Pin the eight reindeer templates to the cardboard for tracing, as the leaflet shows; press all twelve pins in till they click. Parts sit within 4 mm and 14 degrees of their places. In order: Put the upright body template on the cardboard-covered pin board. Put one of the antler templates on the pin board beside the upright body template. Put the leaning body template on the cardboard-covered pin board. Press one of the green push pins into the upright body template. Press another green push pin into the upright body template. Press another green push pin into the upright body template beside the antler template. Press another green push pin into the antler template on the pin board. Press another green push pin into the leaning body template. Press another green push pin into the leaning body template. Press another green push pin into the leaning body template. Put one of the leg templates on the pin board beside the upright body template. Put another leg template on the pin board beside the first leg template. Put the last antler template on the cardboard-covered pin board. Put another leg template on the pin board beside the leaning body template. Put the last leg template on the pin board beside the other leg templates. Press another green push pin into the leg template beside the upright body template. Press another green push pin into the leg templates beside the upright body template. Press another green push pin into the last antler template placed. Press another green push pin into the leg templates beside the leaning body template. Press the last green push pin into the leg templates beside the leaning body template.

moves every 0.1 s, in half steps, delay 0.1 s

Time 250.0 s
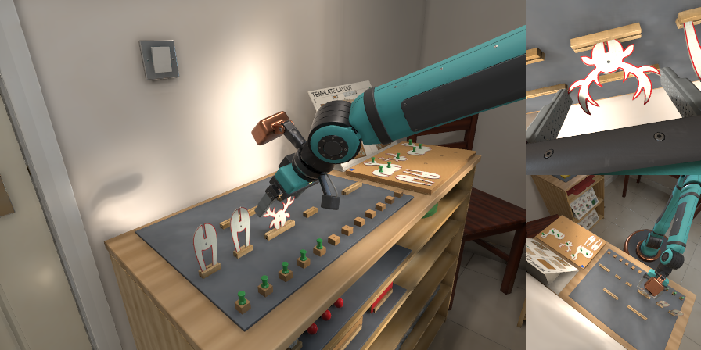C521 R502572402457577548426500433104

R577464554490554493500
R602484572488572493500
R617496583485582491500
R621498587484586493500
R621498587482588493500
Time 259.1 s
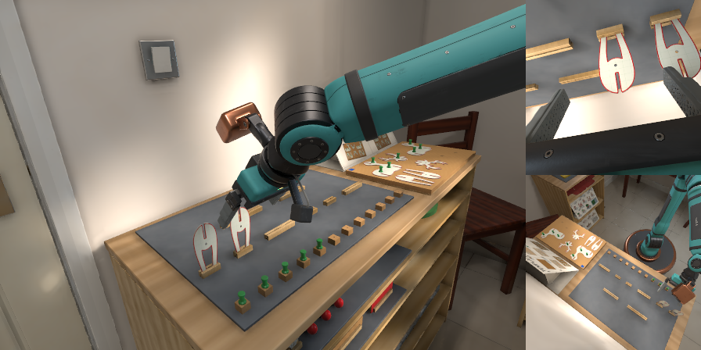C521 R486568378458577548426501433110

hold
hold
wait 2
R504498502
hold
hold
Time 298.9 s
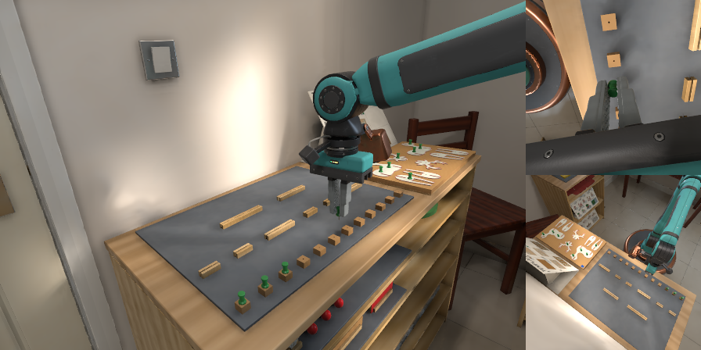C521 R535576390499600499425500566011

R610502596
R610502596
R610502596
R610502596
R610502596
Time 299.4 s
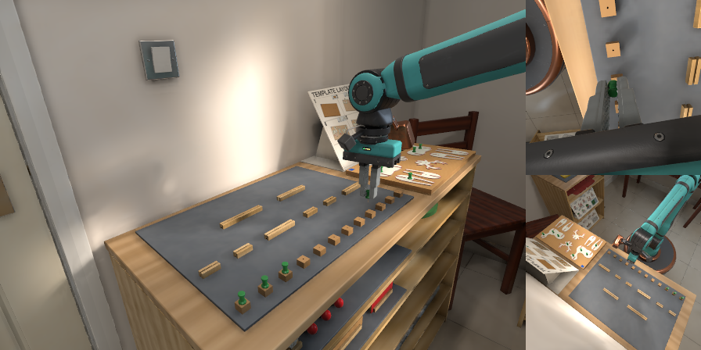C521 R557576410499600499425500566011

R610502596
R610502596
R610502596
R610502596
R610502596
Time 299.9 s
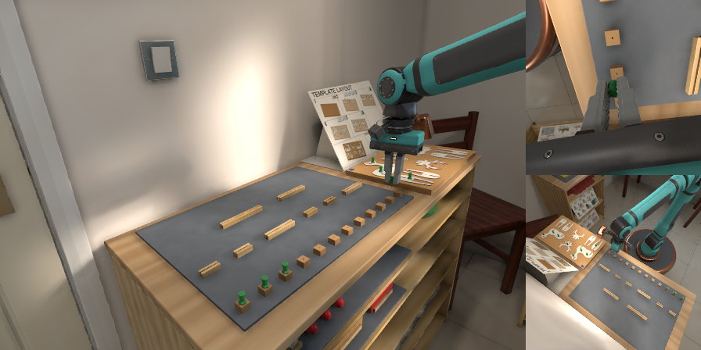C521 R580577431499600499425500566011

R610502594
R610502596
R610502596
R610502596
R608502596
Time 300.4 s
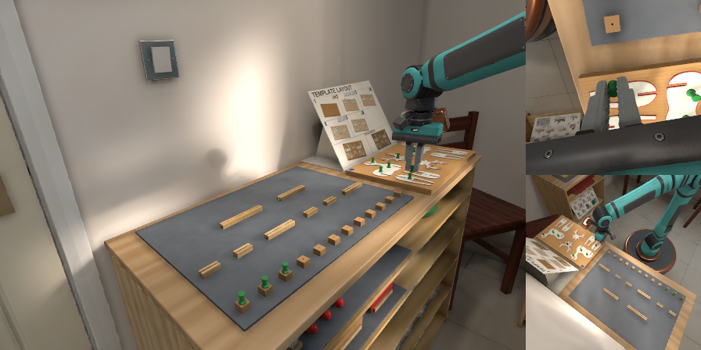C521 R602578450499600499425500566011

R605504592
R582518571
R555536547
R525534521
R508522508
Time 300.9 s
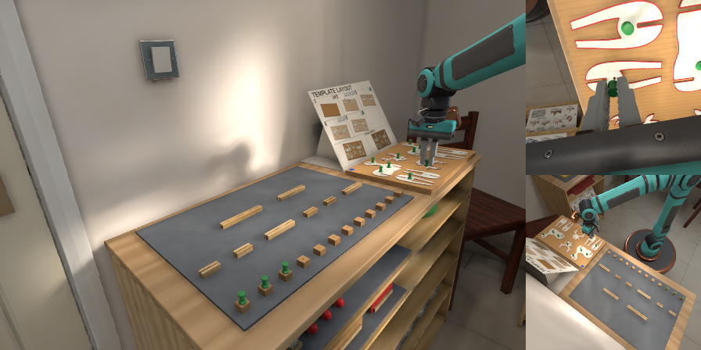C521 R617582464500600500425500566011

R502506500
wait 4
R498496498
hold
hold
R498500498
R498502498
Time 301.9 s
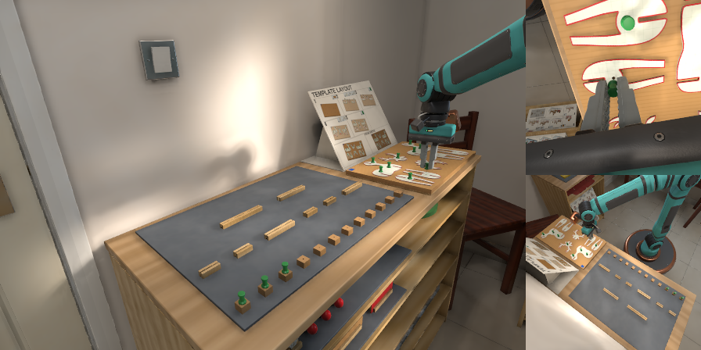C521 R617583464500600500425500566011

R498506498
R500510498
R500512498
R500514498
R500512498
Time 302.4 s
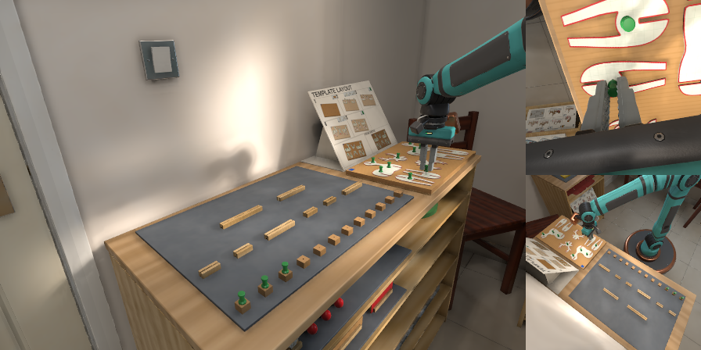C521 R617585464500600500425500566011

R500514498
R500516498
R500518498
R500518498
R500514498
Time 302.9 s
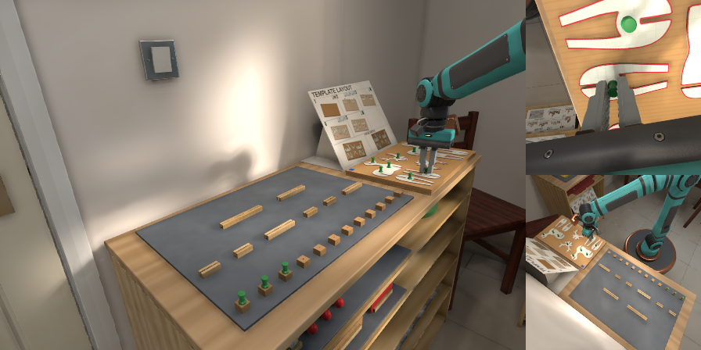C521 R617587464500600500425500566011

R500502498
R498498498
hold
hold
R500496498500500500515
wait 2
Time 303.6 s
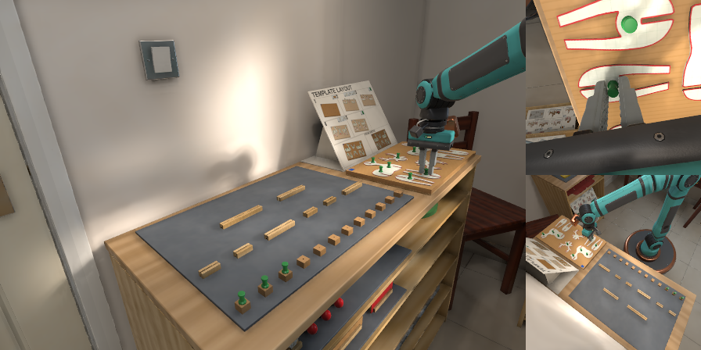C521 R617588464500600500425500566026

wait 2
R498478496
R494452492
R466446470
R434456440
R407478415
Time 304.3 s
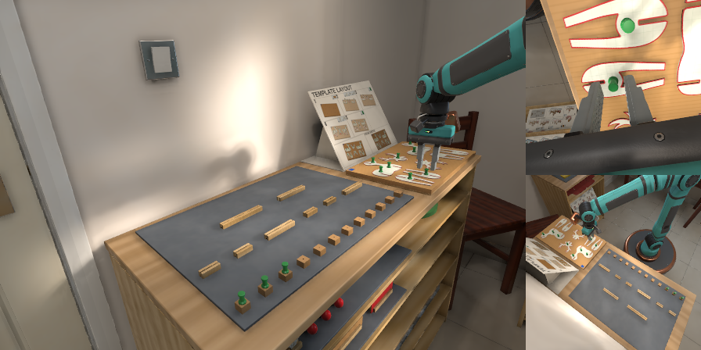C521 R615582463500600500425500566026

R394490402
R390496398
R390496398
R390496398
R390498398
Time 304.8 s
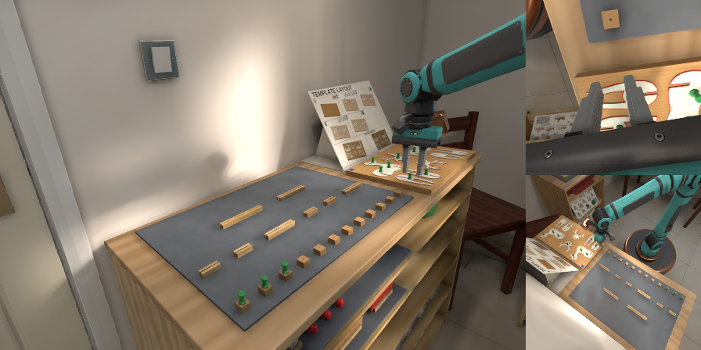C521 R594580444501600500425500566026

R390498398
R390498398
R390498398
R390498398
R388498400
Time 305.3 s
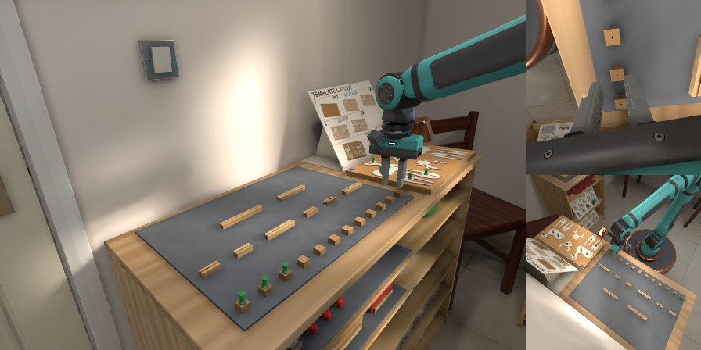C521 R572580423501600500425500566026

R390498398
R390498400
R390498398
R390496400
R388498398
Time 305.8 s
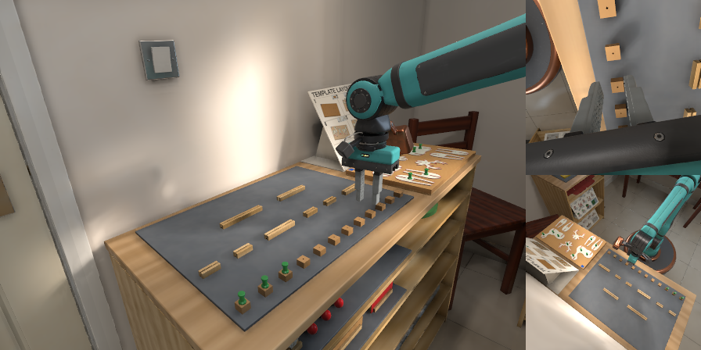C521 R550580403501600501425500566026

R388498400
R390498398
R390496400
R390496398
R388498398
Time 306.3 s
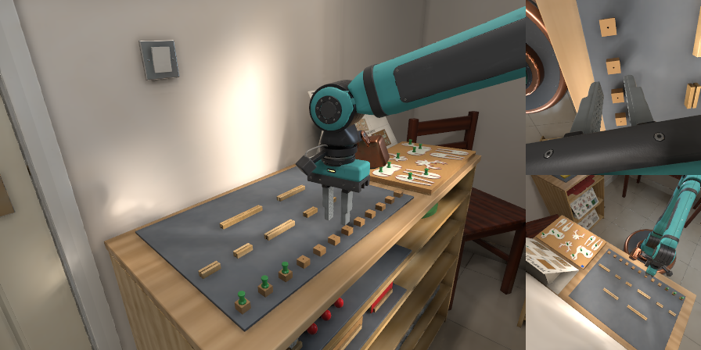C521 R528579383501600501425500566026

R390500398
R394508404
R405520413
R430536436
R458550460
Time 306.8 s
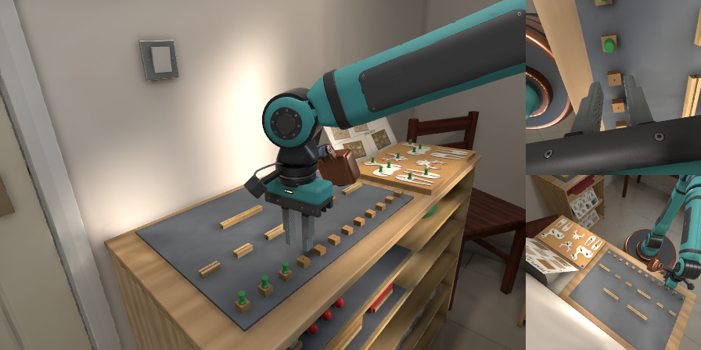C521 R506581364501600501425500566026

R483544483
hold
R500508498
hold
hold
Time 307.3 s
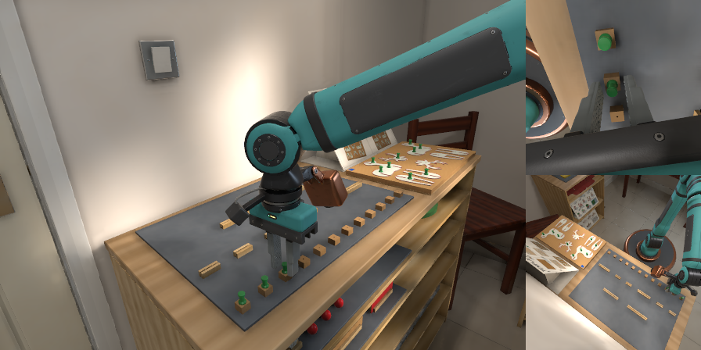C521 R503588361500600500425500566026

hold
hold
R504498500
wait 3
R502498500500500500474
hold
hold
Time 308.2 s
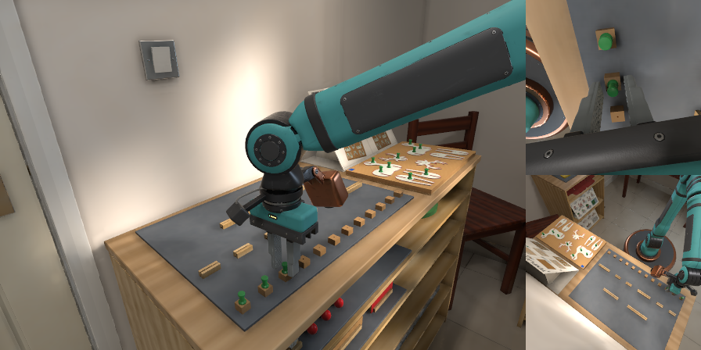C521 R503588361500600500425500566018

hold
R502496500
R502482500
R504462500
R506438504
R513426509
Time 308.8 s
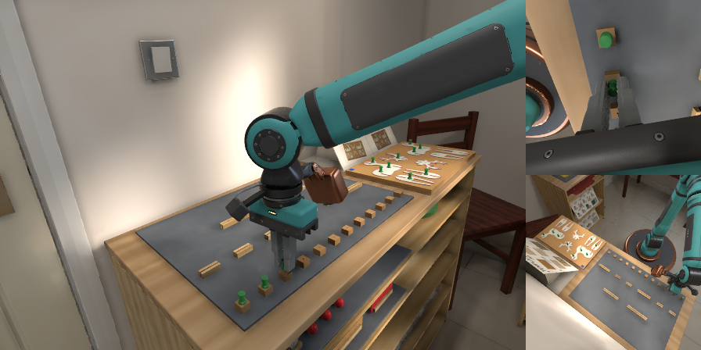C521 R503584361500600500425500566011

R536438532
R564460560
R589480587
R602492598
R606498602
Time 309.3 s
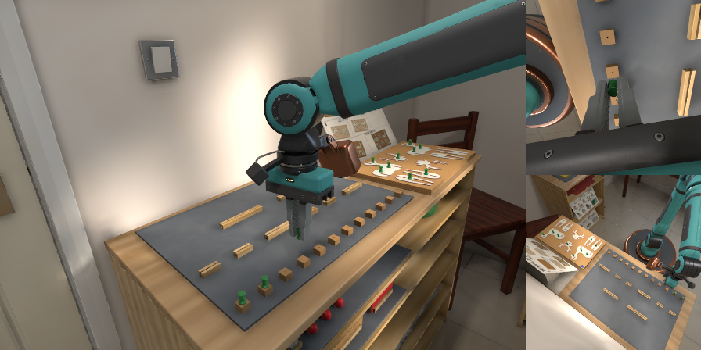C521 R515575373500600499425501566011

R606500602
R606502604
R606500604
R606502604
R606502604
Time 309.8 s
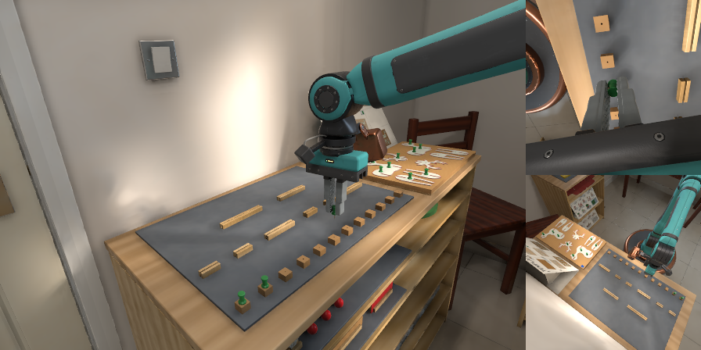C521 R533576392499600499425500566011

R606502604
R606500604
R604500604
R604500604
R604502604
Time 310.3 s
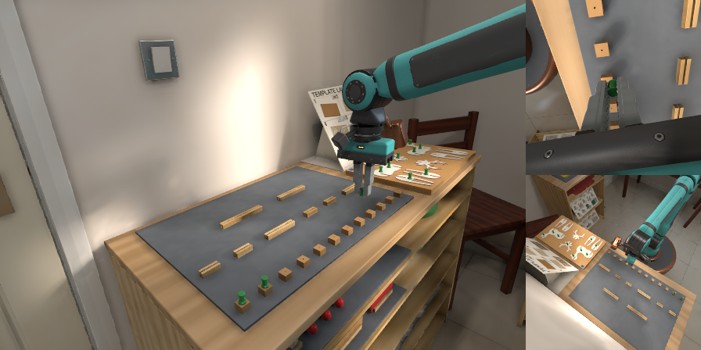C521 R556576415499600499425500566011

R606502604
R606502602
R606502604
R606502604
R606502604
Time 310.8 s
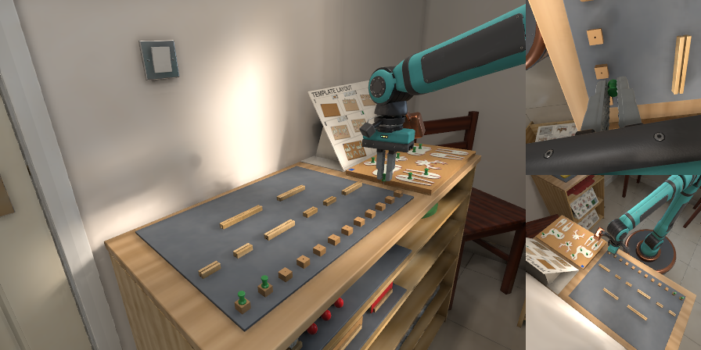C521 R577577436499600499425500566011

R606500604
R606500602
R604500604
R604502602
R604502604
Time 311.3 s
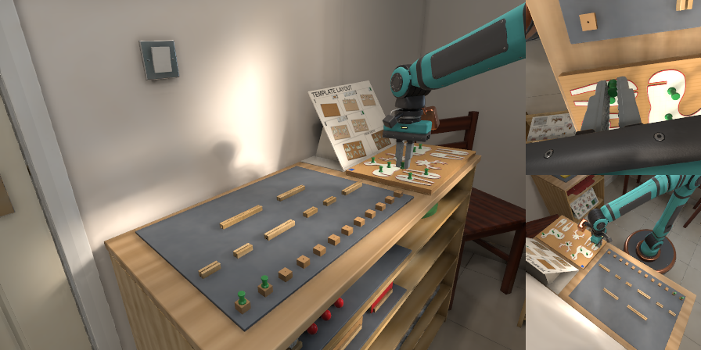C521 R598577457500600499425500566011

R604502604
R606502604
R604502604
R604502602
R602502600
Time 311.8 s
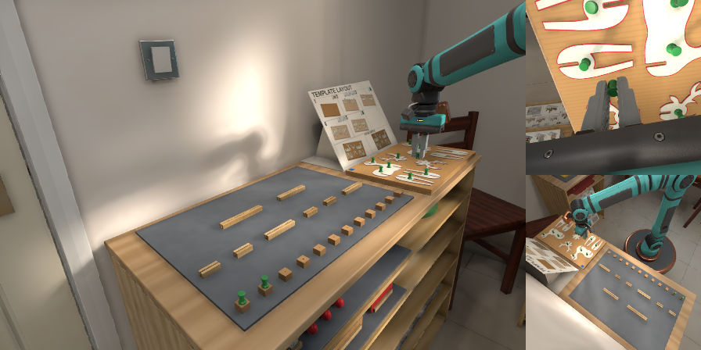C521 R619578478500600499425500566011

R583516581
R555532555
R526534527
hold
R502508500
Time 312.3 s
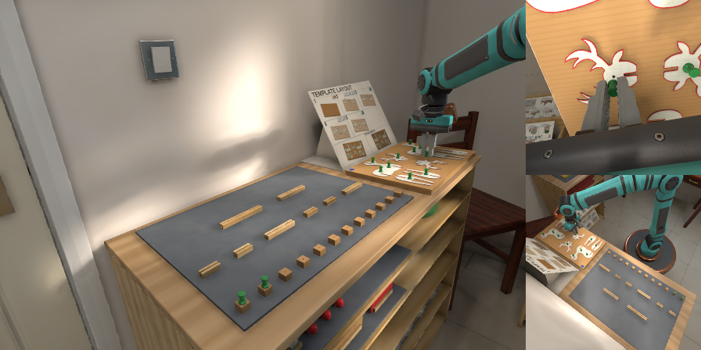C521 R630583490500600500425500566011

hold
hold
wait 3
R496496498
hold
hold
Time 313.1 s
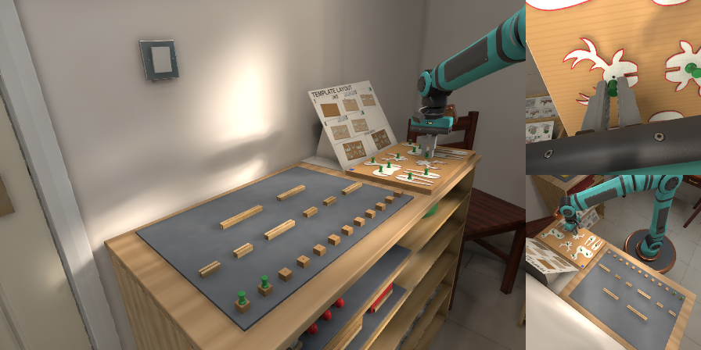C521 R630583490500600500425500566011

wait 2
R500500498
R500504498
R500508498
R500510498
R500512498
